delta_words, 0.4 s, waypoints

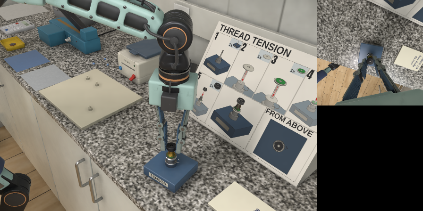R 30 517 576, 0 100 0, 97 1 -24, 23. Base. Camera 621, 0 58 82, 100 0 0

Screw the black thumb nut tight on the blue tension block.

R left 1 near 1 tipnear 1 cw 50 close 7
